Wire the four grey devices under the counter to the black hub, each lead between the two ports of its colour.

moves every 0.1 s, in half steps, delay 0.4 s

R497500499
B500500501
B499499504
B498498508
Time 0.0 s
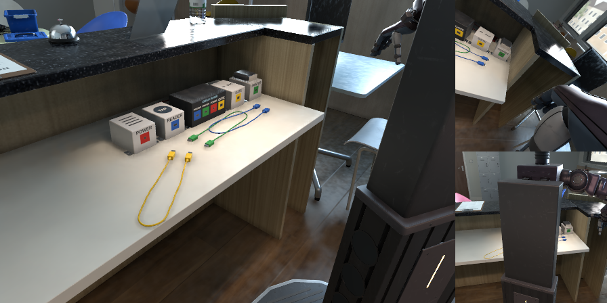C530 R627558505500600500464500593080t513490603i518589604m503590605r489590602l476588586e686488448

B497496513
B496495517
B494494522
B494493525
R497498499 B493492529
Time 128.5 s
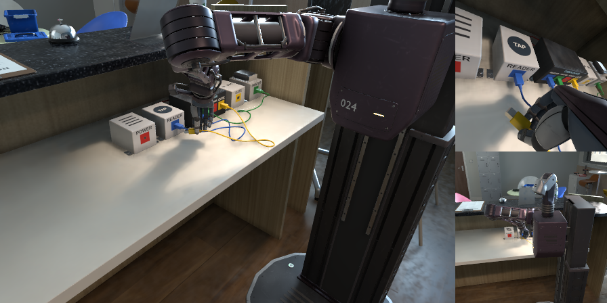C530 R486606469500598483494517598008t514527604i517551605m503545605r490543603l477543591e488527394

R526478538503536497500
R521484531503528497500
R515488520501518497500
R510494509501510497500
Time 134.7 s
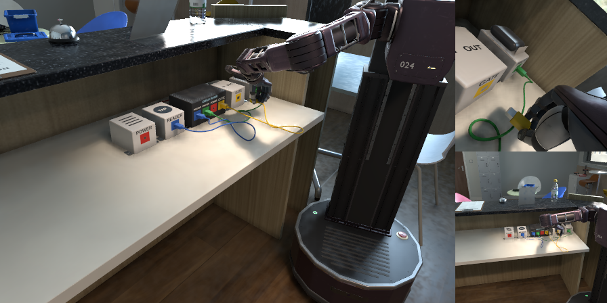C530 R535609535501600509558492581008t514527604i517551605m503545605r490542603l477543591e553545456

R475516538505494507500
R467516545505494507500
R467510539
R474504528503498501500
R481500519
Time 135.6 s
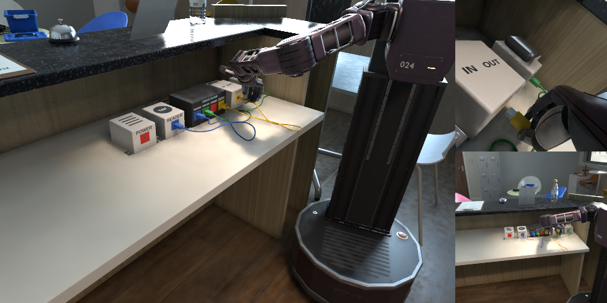C530 R527612544498599512556491583008t514527604i517551605m503545605r490542603l477543591e548550463

hold
hold
hold
hold
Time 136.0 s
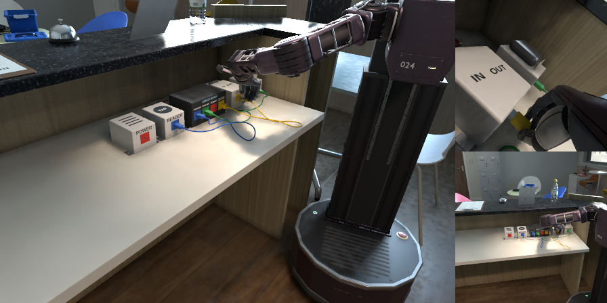C530 R525612546497599512555491583008t513527604i517551605m503545605r490542603l477543591e547550464

R501498502
R495498504
R490498508
R484498510e488496515
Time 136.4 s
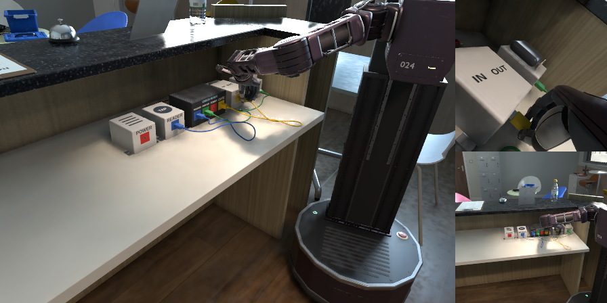C530 R525612546497599513555491583008t513527604i517551606m503545605r490542603l477543591e547550465

R481498513
R477500514t502521492i500486495
R477500514
R473498514
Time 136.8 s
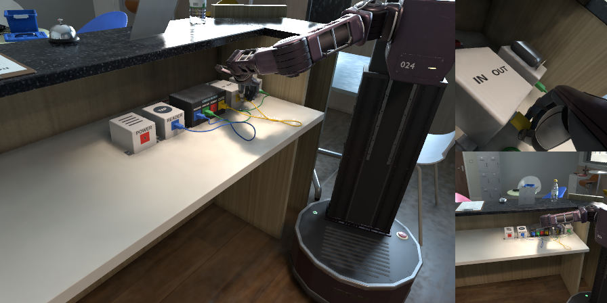C530 R525612547498599512555491583008t513527604i517551606m503545605r490542603l477543591e547550465

R470498517
R470498517
R472498516
R484500510m502492497r500497499l500499501
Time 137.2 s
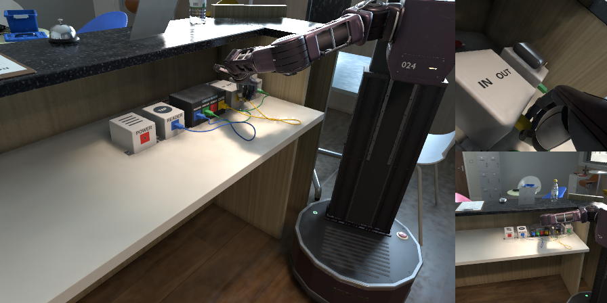C530 R523612548498599512556491583008t512528604i517552606m503546606r489543603l477543591e545550468

R496500501
R504500499
R507498495
R507498495
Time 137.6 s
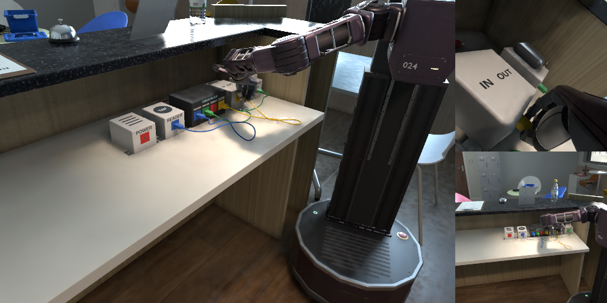C530 R523612548499599511556491582008t511529604i517552606m502547606r489544603l477543591e544551469

hold
Rt502518494i499487496
hold
hold
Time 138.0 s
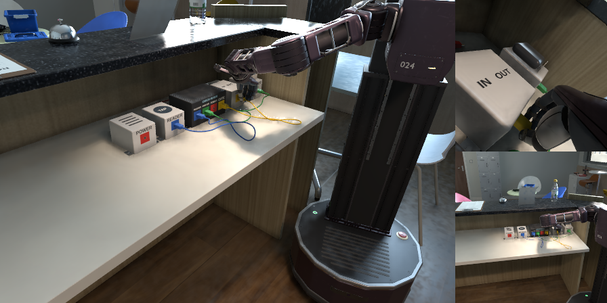C530 R524612547498599512555491583008t513528604i518551606m503546606r489543603l477543592e546550466

R502500499t501517494i499489496m500495497r500500499l499501500
R502496499t500507498i499496498m500502499r500507500l499507500
R510480492t499496500i499504499m500509499r500515501l499516500
R518462485t499492500i499507499m500510500r500512500l500516500
R523450475504494505500t498491500i500506499m500511500r501508499l501510499e521464463
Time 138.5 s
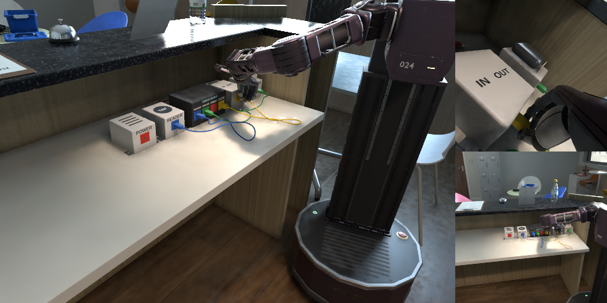C530 R524612547497599513555491583008t514528604i518551606m504546606r489542603l477543592e546550466

R519452470508486510500t499495500i500504500m500506500r501505499l501505499
R510462469513480514500
R501474472514478516500r500502500
R495484472515476518500
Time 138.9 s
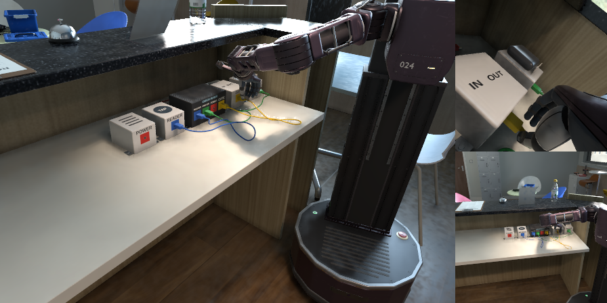C530 R526607545497599513555491583020t513523604i517557605m503555605r489555603l476558592e547548464

R491490475515474520500
R492492477515472520500
R492492477515472520500
R492492477517472519500e538496474
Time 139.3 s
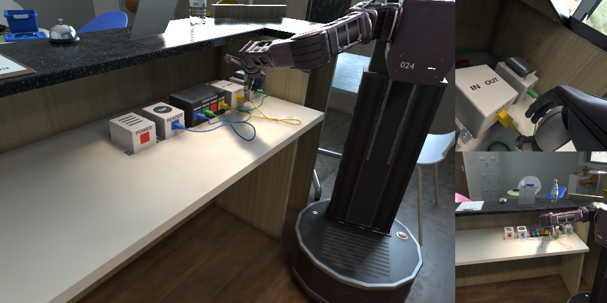C530 R527601540485597520544489589027t512519604i518559605m503559605r490559602l477561591e555543454

R491494480519472519500e536502477
R492494482519470519500e538516481
R493494486521472518500e553552482
R494494487520470516500e572592488
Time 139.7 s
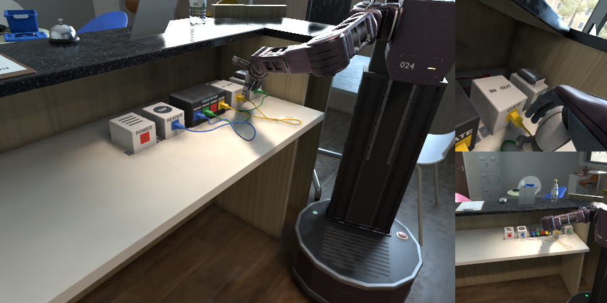C530 R524599535468591526528483595027t512519604i518559605m503559605r490559602l477561591e564544446

R491494486518468515500e580612500
R489494487513466506500e572608513
R489494487507464495500e555594523
R487492488504464486500e531570527
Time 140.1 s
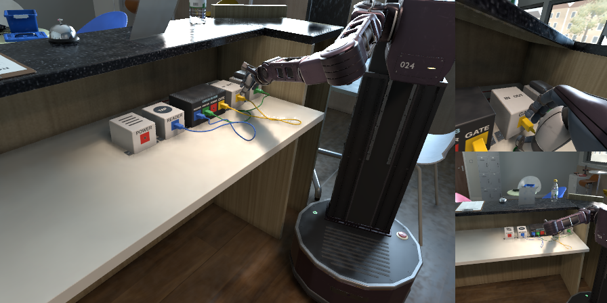C530 R521597532452582530512472595027t512519604i518559605m503559605r490559602l477561591e572547442

R487492488502464480500e508544523
R488490489503466478500e487520517
R489490491502470474500e472502510
R490490491501472472500e459484504
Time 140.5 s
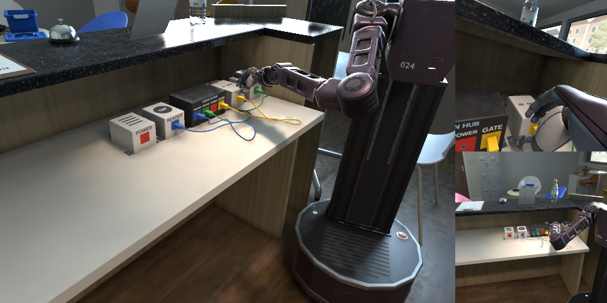C530 R519596529444580524490465593027t512519604i518559605m503559605r490559602l477561591e586568443

R490492491500474470500e452472502
R490492491502476470500e453472506
R489492491503476467500
R489492491504478469500
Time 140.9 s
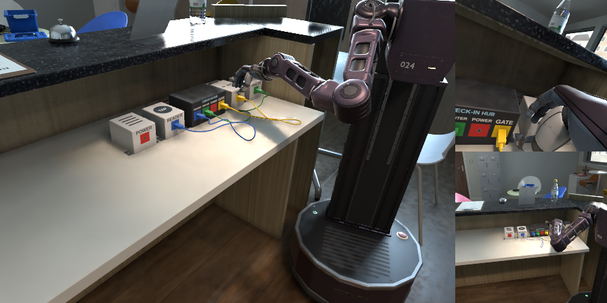C530 R516595527454588513464468588027t512519604i518559605m503559605r490559602l477561591e585573447

R491492493505480471500
R494494494503484478500
R496496495503488484500
R499496496501494491500
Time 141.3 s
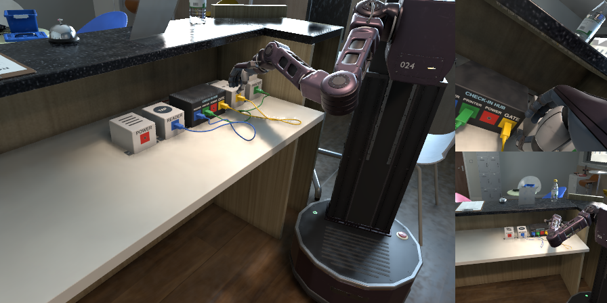C530 R514594525473596508443477579027t512519604i518559605m503559605r490559602l477561591e576568447

hold
hold
hold
R492498520506504506500
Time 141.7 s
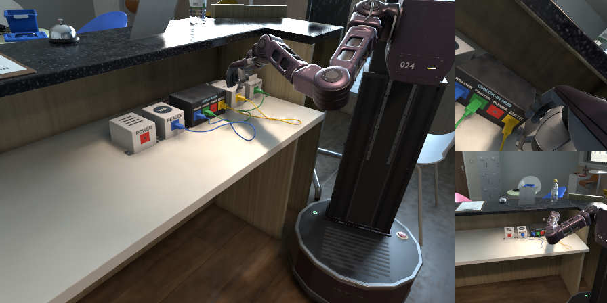C530 R513593523486599508433485572027t512519604i518559605m503559605r490559602l477561591e571566449

R483498542512508511500
R475500562517512513500
R470500572518514515500
R467498575521514518500
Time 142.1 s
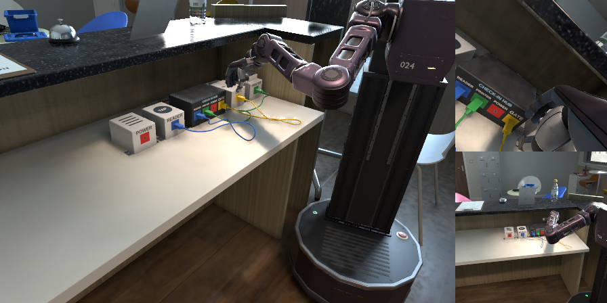C530 R513593524486599508433485572027t512519604i518559605m503559605r490559602l477561591e571565449

R469498574523512517500
R471498574522510516500
R471500574520508514500
R472500573518506515500
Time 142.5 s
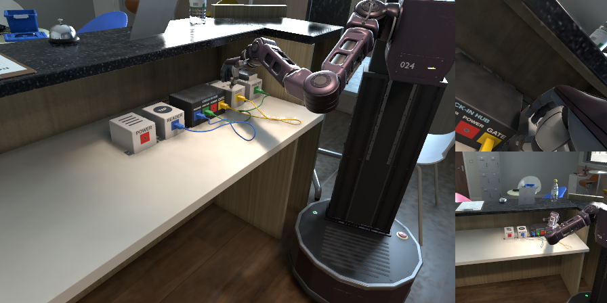C530 R507593537479596521441471575027t512519604i518559605m503559605r490559602l477561591e567571455

R474500572518502515500
R477502574517500513500
R476502572515496514500
R478502571513494512500
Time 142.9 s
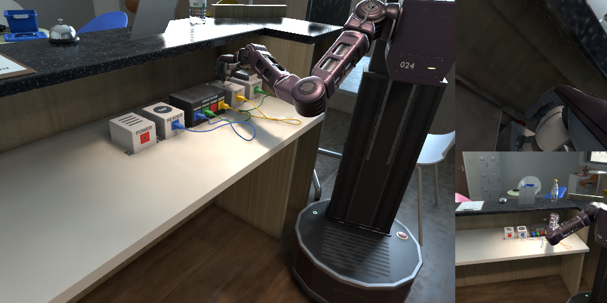C530 R501593552472589536450454573027t512519604i518559605m503559605r490559602l477561591e563578464

R480504570513492512500
R481504568510490511500
R481508568508488510500
R481512566505488507500
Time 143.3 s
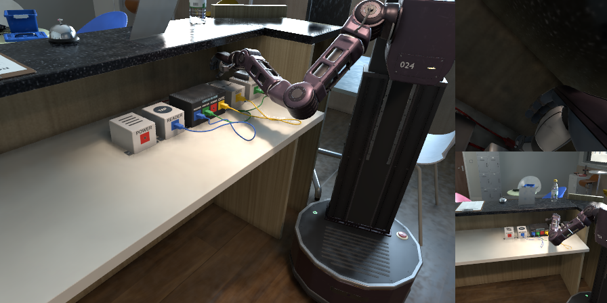C530 R495593567464581545454442567027t512519604i518559605m503559605r490559602l477561591e561586477

R482516565501488504500
R484522558495490498500
R484526552491490493500
R487530541487492488500
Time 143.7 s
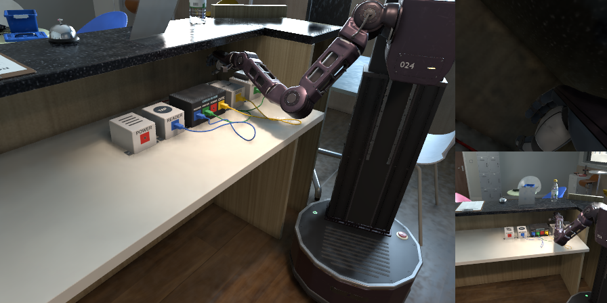C530 R491594581455576548453435560027t512519604i518559605m503559605r490559602l477561591e562594494

R492528530487492486500
R493526522486494484500
R494526519486494484500
R495524517487496486500
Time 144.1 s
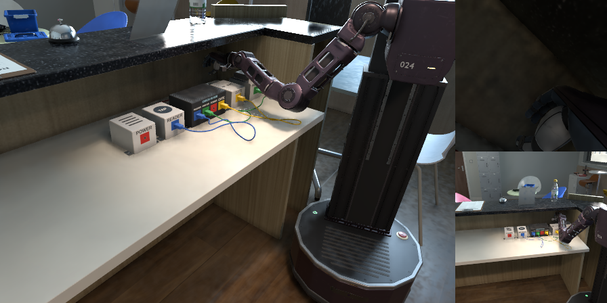C530 R488599593454578541448438559027t512519604i518559605m503559605r490559602l477561591e563596511

R495524517488496485500
R496522514489496487500
R496516512492498488500
R498508505495498493500
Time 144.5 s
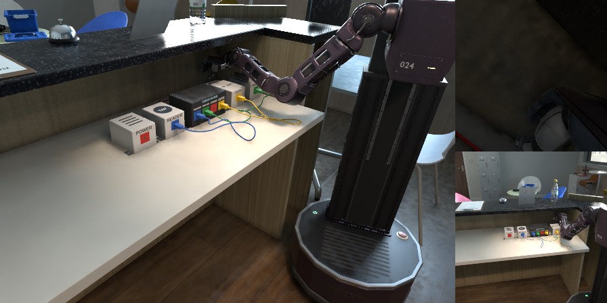C530 R486606597461587531439450562027t512519604i518559605m503559605r490559602l477561591e562594520

R500502500
hold
hold
hold
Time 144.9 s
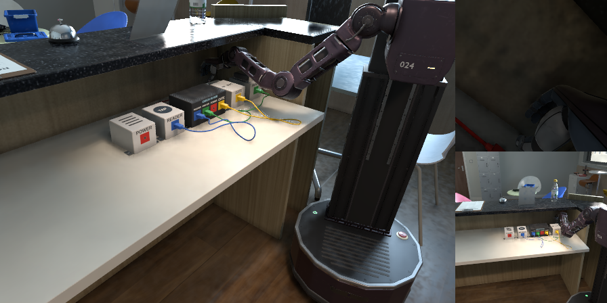C530 R485610600468592524434460564027t512519604i518559605m503559605r490559602l477561591e559591526

hold
R501498497
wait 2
R506506492494504494500
R510514486490506489500
R512520481486506484500
R512522481485506482500
R509520484484506484500
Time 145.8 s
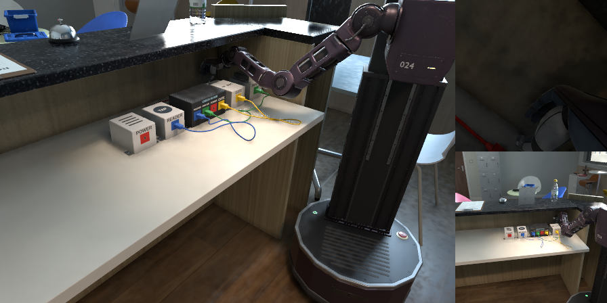C530 R486611600470593522433463565027t512519604i518559605m503559605r490559602l477561591e559590526

R507516489487504486500
R504512492487502488500
R501510496490502489500
R499508496490500491500
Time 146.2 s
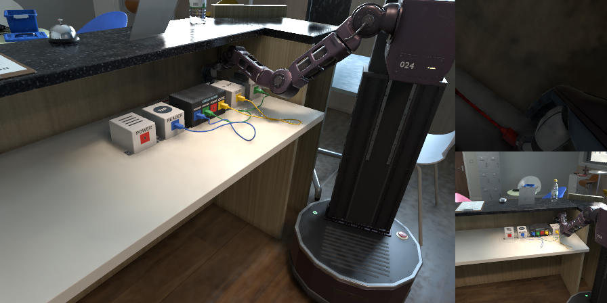C530 R488615597480597515433475570027t512519604i518559605m503559605r490559602l477561591e557589525

R499506498490500491500
R499504498493500492500
R499504498494500494500
R499504498494500494500
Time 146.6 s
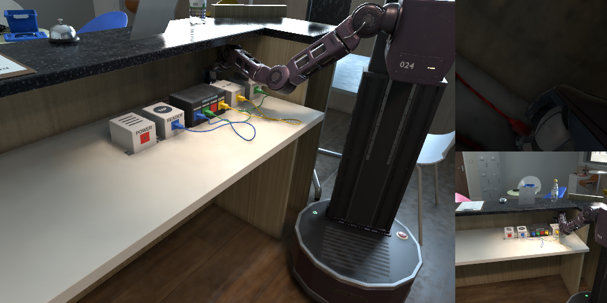C530 R488618595488599507433487573027t512519604i518559605m503559605r490559602l477561591e555586526

R499504498494500496500
R499502498496498495500
hold
R501502497497500497500
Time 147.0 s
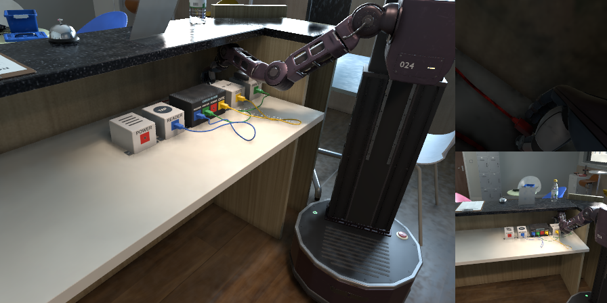C530 R488619595493600501432494573027t512519604i518559605m503559605r490559602l477561591e553584529

R501502497497500497500
Rt500505500i500495500m500495500r500495500l500495500
hold
Rt500505500i500495500m500495500r500495500l500495500
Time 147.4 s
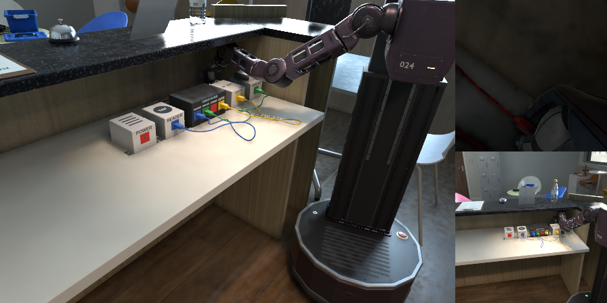C530 R488620595496600498431498573027t512519604i518559605m503559605r490559602l477561591e552582531

Rt500504500i500495500m500495500r500495500l500495500
Rt500504500i500495500m500495500r500495500l500495500
Rt500504500i500494500m500495500r500495500l500495500
Rt500504500i500494500m500495500r500495500l500495500
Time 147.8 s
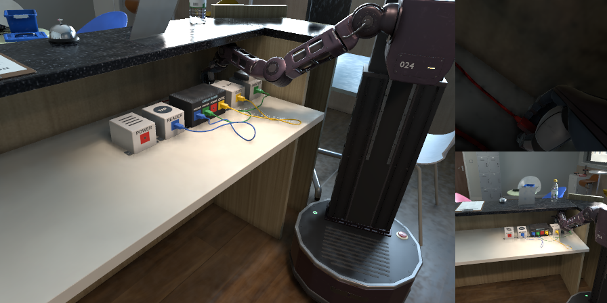C530 R488620595497600497431500573019t512523604i518555605m503555605r490555602l477557591e552581531

Rt500501500i500498500m500499500r500494500l500494500
Rt501507498i500497498m500499499
Rt501513495i500494497m500498498
Rt501516494i499492497m500497498
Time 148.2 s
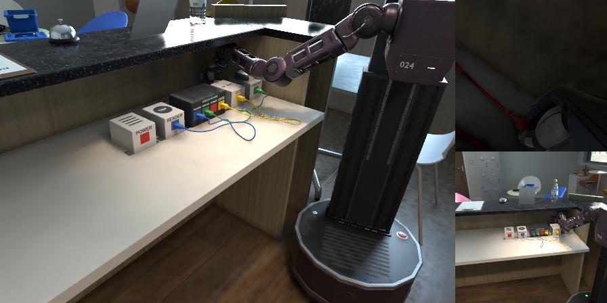C530 R488620595497600497431500573010t513527605i518550606m503550606r490549602l477551592e552581531

Rt501514495m500496498r500498499
Ri499491497r500497499
Ri500490496m500495498
hold
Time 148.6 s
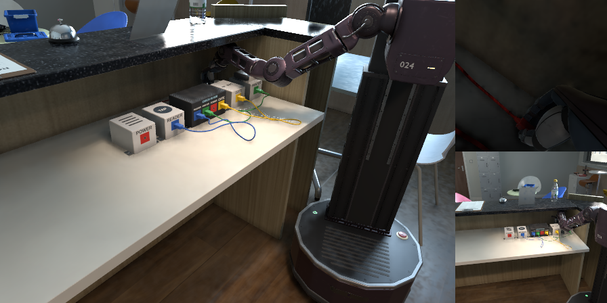C530 R488620595497600497431500573009t513528604i518550605m503550605r490545603l477546592e552581531

hold
R502494499504500505500
R504490499510502509500
R506488498512502511500
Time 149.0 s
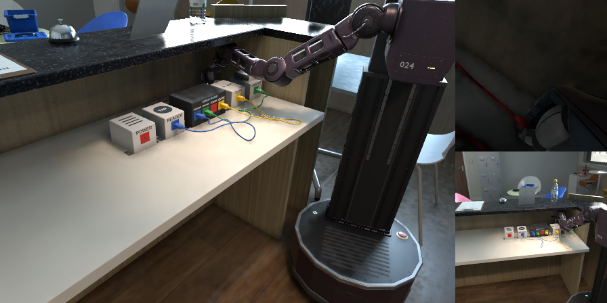C530 R488620595497600497431500573008t513528604i518549605m503549605r489543602l477546591e552581531

R508488497513502512500
R504486499513500512500
R504486499513500512500
R502484499513502514500t500514495i499491497
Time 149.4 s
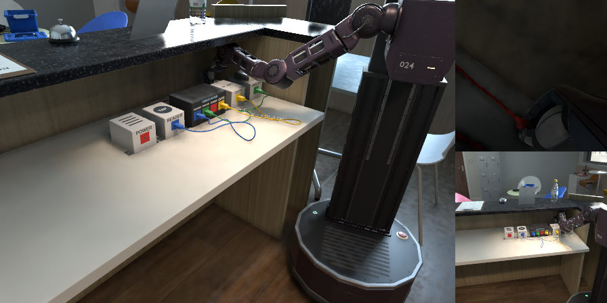C530 R488619595493600501432495573008t513528604i518549605m503549605r489543602l477546591e552583530

R499482498514504516500
R495482498516504516500
R492480501515504514500
R491480499515506514500
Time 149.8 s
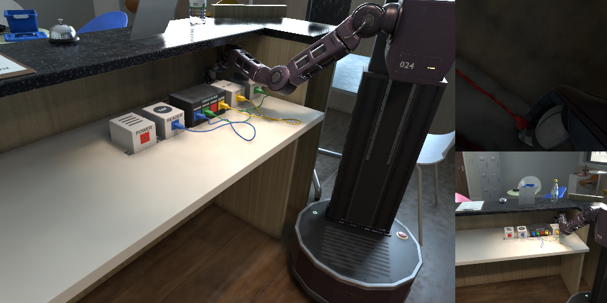C530 R488617595485598510433483572008t513528604i518549605m503549605r489543602l477546591e555587526

R490476495516506516500
R489474487517504518500
R489472481517502518500
R490468476519502517500t499514496
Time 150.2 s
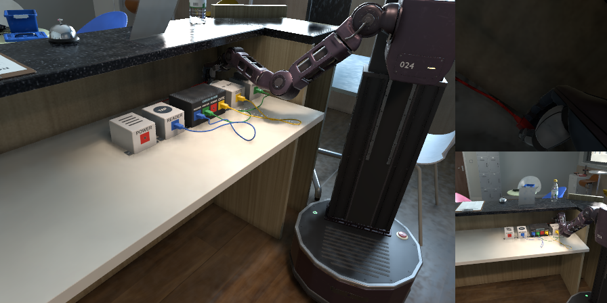C530 R487613596476595520438469572008t513528604i517550605m503549605r489543602l477546591e557589522

R492466471519502517500
R493464467519500517500
R491462461519500519500
R485462452519500519500
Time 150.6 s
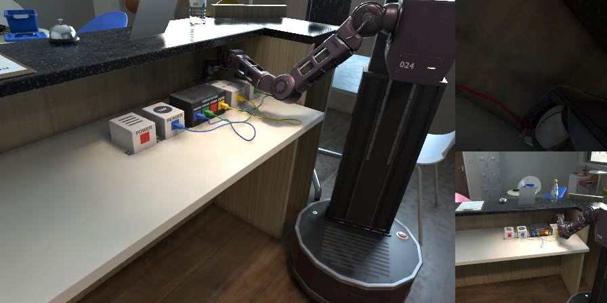C530 R484608594466589532444454569008t513528604i517550605m503549605r489543602l477546591e558591518

R478464442517500518500
R471468434514500516500
R466472431512500515500
R461478429506498513500
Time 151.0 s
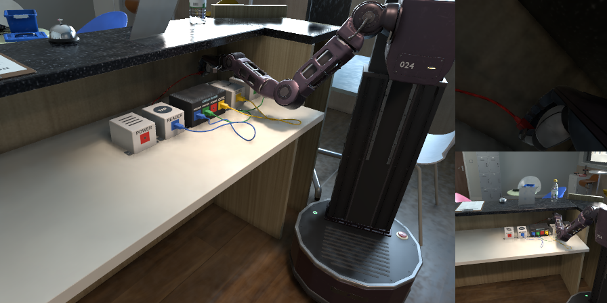C530 R481600587456578545452437561008t513528605i517549605m503549605r489543602l477546591e559593507

R456482428504498511500
R454488429501500508500
R455490427498500507500t499515495m501497499
R458490421498500505500
